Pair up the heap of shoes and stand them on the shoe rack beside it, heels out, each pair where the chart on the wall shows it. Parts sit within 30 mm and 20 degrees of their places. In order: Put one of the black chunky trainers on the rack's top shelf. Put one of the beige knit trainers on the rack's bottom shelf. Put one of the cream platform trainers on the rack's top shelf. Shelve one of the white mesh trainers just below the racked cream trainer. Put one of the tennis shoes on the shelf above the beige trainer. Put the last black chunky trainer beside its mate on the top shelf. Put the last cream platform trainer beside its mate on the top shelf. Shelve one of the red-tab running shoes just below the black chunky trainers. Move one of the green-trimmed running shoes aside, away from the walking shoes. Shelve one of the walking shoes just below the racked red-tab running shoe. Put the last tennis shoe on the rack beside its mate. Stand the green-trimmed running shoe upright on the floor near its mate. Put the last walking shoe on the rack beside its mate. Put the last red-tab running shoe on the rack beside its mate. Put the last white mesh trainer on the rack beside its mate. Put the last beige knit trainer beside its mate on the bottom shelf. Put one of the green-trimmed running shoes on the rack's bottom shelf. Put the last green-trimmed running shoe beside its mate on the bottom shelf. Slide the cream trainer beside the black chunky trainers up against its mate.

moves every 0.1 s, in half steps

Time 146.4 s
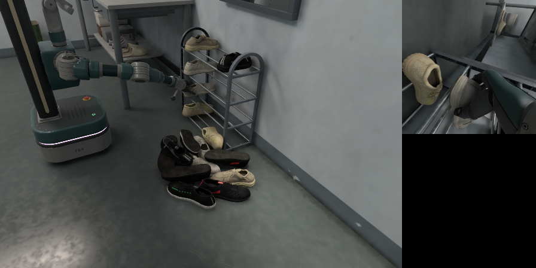C535 R486708685575552541446511584060t524507626i521584628m503581627r485577623l472570609e419638592

hold
hold
R499500498500500500500
hold
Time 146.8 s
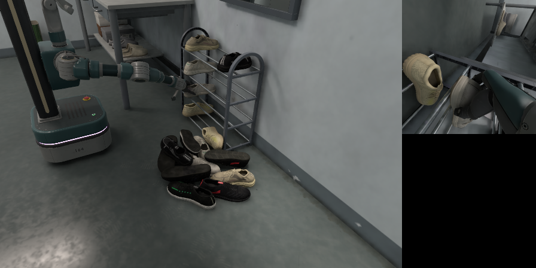C535 R487708685574553541446511583060t524507626i521584628m503581627r485576623l472570609e419638593

R497500500
hold
Rt491511500i500507499m500508500r500507500l500508500
Rt489488499i500511499m500517500r499519500l503507500
Rt490490500i500514498m500518500r501519499l505508500
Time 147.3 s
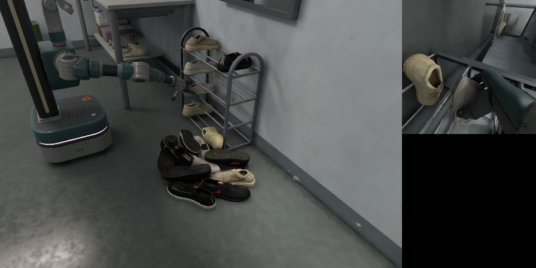C535 R486709685574553541446511583075t516503626i521593627m503593627r485590623l473577609e419638593

Ri500508499m500511499r501519498l506506499
Rt497494499i500499500m501499499r501504499l502505500
R502498499t498497499i501500499m501494499r501497499l499504500
Rt498498499i501503499r501494500l497503500
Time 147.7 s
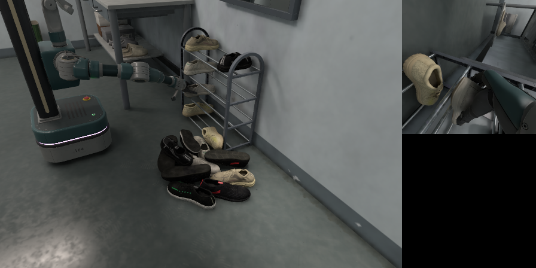C535 R487709685574552541446511583086t512495625i521596626m503595626r486596622l476584609e419638593

Ri500501499r501496500l498504500
R498498501i500498500r501498500
Rt499500500l499503500
Ri500497500l499504499
Rl499505499
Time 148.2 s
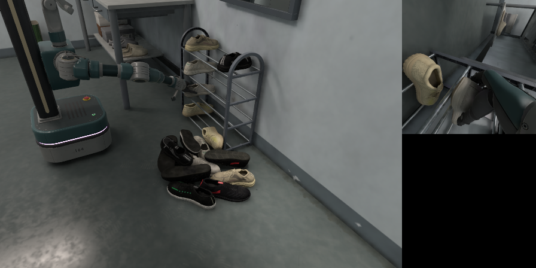C535 R487709686575552541446511583084t510494624i521594626m503594626r487594622l473590608e419638593

Rl499504499
R495496497t505498500i500508500m501508500r500508500l499509496
R476490486t505495499i500510499m501511499r500509500l500509496
R452480472i500508498r500509500l500508496
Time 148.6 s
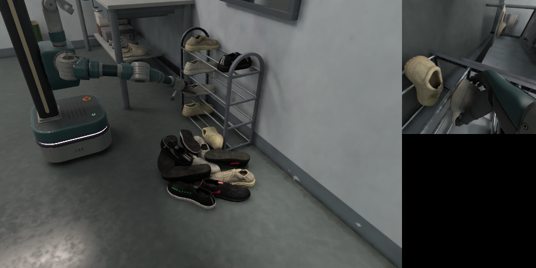C535 R485708684575552541446511583093t514492624i521602626m504601626r487600622l473598606e420637590

R434472463
R428470455i500503499
R425470439
R429472419501502502500
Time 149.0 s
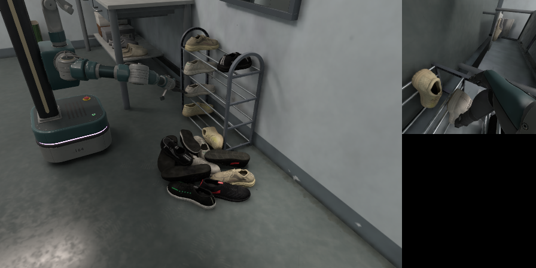C535 R468701673575552541446511584096t515490624i521602625m504604625r487605622l472602603e422632570

R442476400504510505500
R457484386505520509500
R470490380509530514500
R477492380513538516500
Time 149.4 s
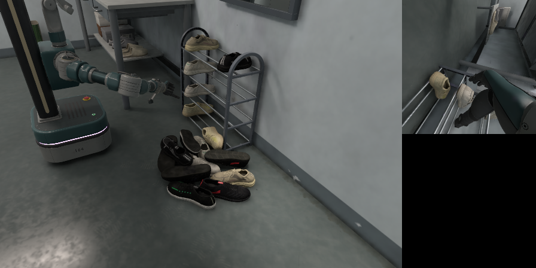C535 R459698648577556531461503592096t515490624i521603625m504604625r487605622l472602603e417635543

R482494379514544517500
R486496378515548519500
R489498378515550519500e437510409
R492500378515552519500e440494420
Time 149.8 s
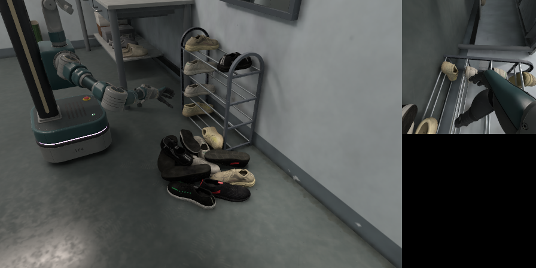C535 R456698622576564511495490599096t515490624i521603625m504604625r487605622l472602603e404641521

R492500378515552519500e441486430
R493504377516552520500e441478437
R496504377516552520500e446466446
R497508379516552520500
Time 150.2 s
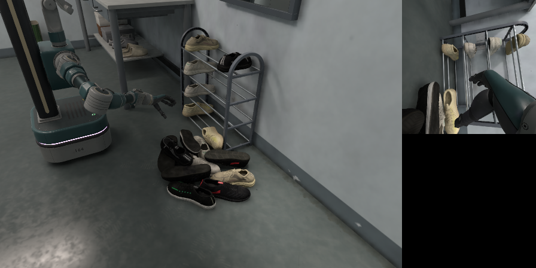C535 R454699595566574492534480592096t515490624i521603625m504604625r487605622l472602603e391636507

R499512378515552519500
R499516378514550520500
R501522381512544518500
R503530387510538515500
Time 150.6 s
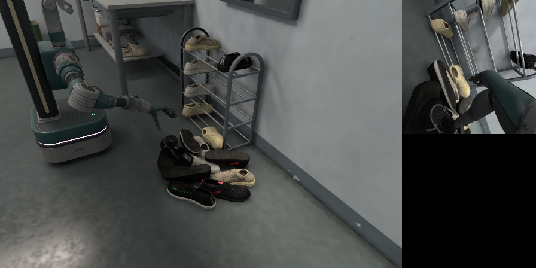C535 R453703569551584480565478573096t515490624i521603625m504604625r487605622l472602603e381628498

R509540403506526511500
R511546427504514505500
R507532461
R503510487
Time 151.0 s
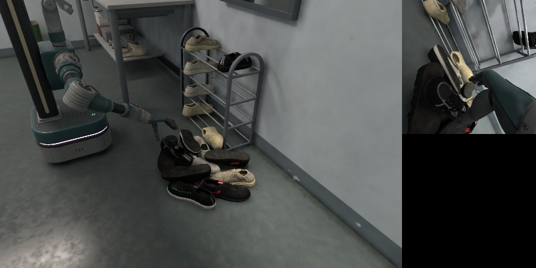C535 R455711556546586478572478565096t515490624i521603625m504604625r487605622l472602603e377626496

hold
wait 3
R500498503
hold
hold
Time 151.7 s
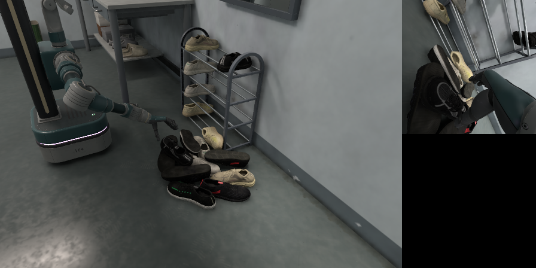C535 R455711556546586478572478565096t515490624i521603625m504604625r487605622l472602603e377626497

hold
R511526491500498497500
R519552482502496496500
R521560481502496496500
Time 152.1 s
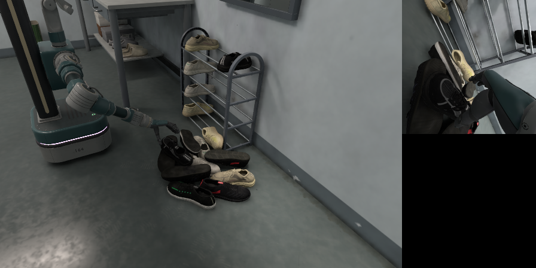C535 R458718554548585479571476567096t515490624i521603625m504604625r487605622l472602603e379628498

R519546485502496496500
R515534490
R514528491
R512522493
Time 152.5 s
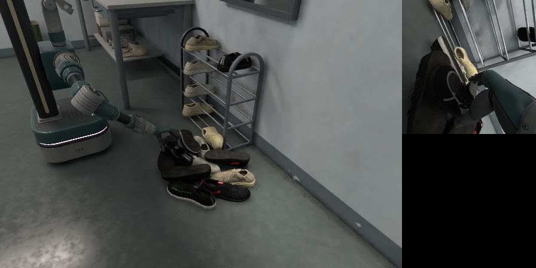C535 R461725552549585480570475567096t515490624i521603625m504604625r487605622l472602603e383632500

R512520496
R512520496
R512520496
R512520496
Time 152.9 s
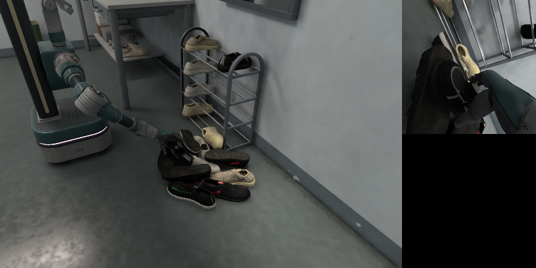C535 R464729551549585480570475567096t515490624i521603625m504604625r487605622l472602603e385635502

R510518497
R507512497
hold
hold
hold
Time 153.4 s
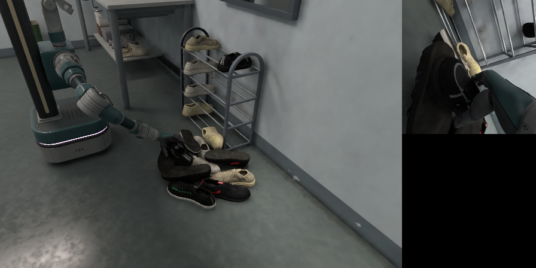C535 R465732550549585480570475567096t515490624i521603625m504604625r487605622l472602603e387637503

Rt503518501i501502499m500485500r500490501l500488505
Rt504528502i501489502m499481500r500481503l496488506
Rt504530501i501483504m499484501r499481502l495488505
Rt503520499m500487501r500481500
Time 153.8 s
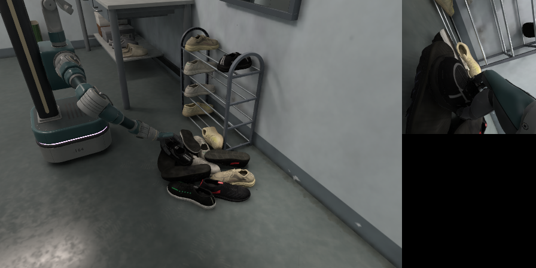C535 R465732550549585480570475567065t519510626i522593628m504586626r487585624l468588610e387637503

Rt503529496i501487502m500488501r500482498l499497501
Rt504533494i500483501m500487500r501485497
Ri500481501m500486499r501482496
Ri500481500m500488499r501482496
Rt503534494i500481500
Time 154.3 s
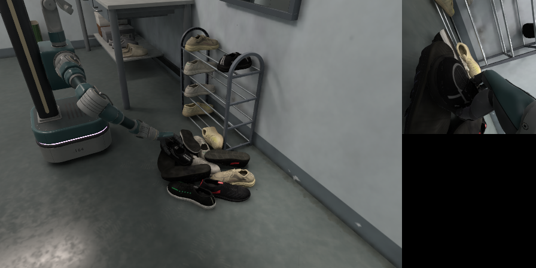C535 R466732550550584480569475568061t520508626i522587629m503582627r486576623l468586610e387636503

Ri500481500m500490499r502483496
hold
hold
R497476500
R497448500
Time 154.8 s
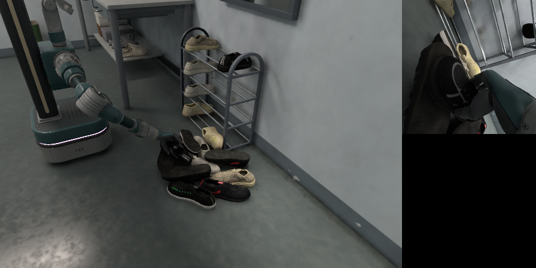C535 R465729550549585480569475568061t525507626i522586629m503580627r487572623l468586610e386636503

R502424499
R502416499t496536494
R502410499
R500412500t495536494
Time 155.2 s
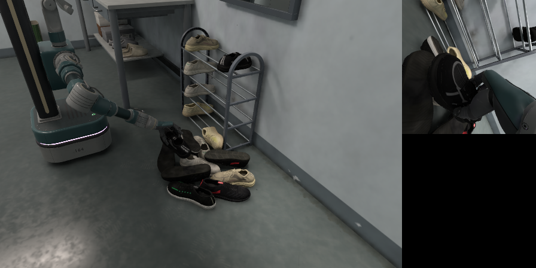C535 R465712550549585480570475567060t526507626i522586629m503580627r487571623l468586610e380628498

R501440502
Rm500494499
R500496500t494536494
hold
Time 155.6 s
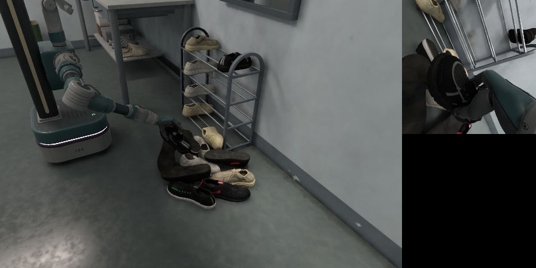C535 R465707550549585481569475567060t526507626i522586629m503580627r487571623l468586610e377625496

hold
hold
hold
R499498498
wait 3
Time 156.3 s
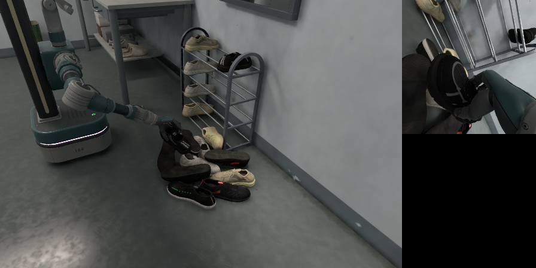C535 R465707550549585481570475567060t525507626i522586629m503580627r487571623l468586610e377625496

R493482485497514503500
R485470471492530506500
R465474466490536510500
R450492471490536510500
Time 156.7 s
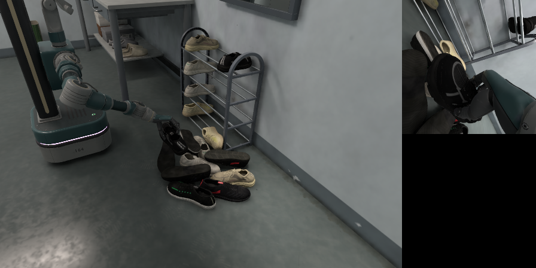C535 R462704545541586470581481556060t525507626i522586629m503580627r487571623l468586610e374622495

R436508475489536509500
R424520476489536509500
R416532478490536510500
R411542482492536509500
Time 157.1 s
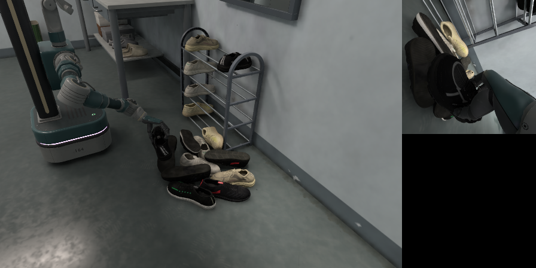C535 R448707539528586456592489537060t525507626i522586629m503580627r487571623l468586610e374622495

R408552485492536509500
R408556485492536509500
R411562485490536510500
R413568485490536510500
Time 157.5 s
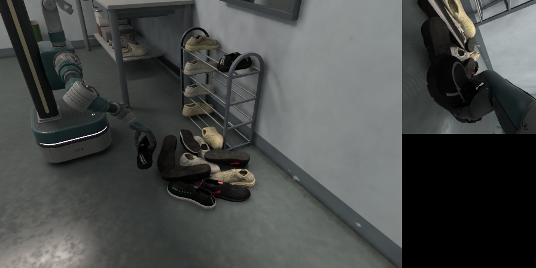C535 R426720535506584446600498509060t525507626i522586629m503580627r487571623l468586610e379627497

R422570483490536510500
R431570481489534509500
R448568483491528508500e535550531
R467568488495522507500
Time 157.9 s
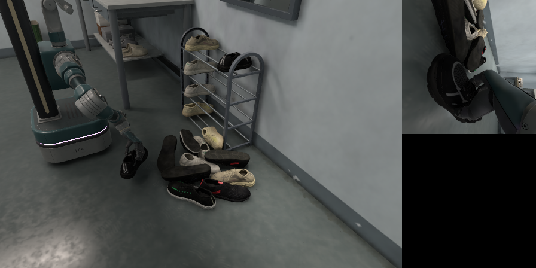C535 R411735531487580441599505485060t525507626i522586629m503580627r487571623l468586610e386639503

R488562494497512503500
R493558498498504501500
R498548501
R498538501
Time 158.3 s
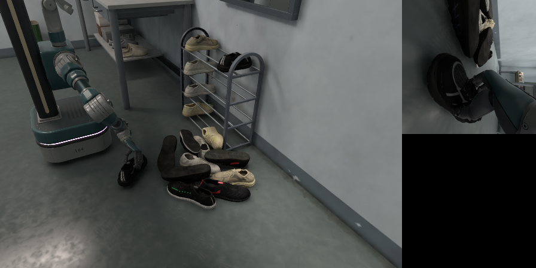C535 R409748530483579441598506479060t525507626i522586629m503580627r487571623l468586610e390647508

R500520500
hold
hold
hold
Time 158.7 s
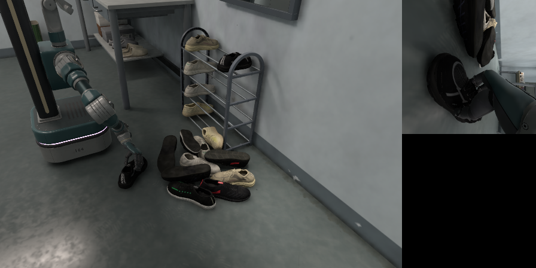C535 R409750530483579441598506479060t525507626i522586629m503580627r487571623l468586610e391649509

Rt492510500i500505499m500508500r500508500l504510496
Rt490489500m500519501r500518501l504512495
Rt489491500i499512498m501519500r502519501l503511495
Rt493490499i499508499m500517498r502519499
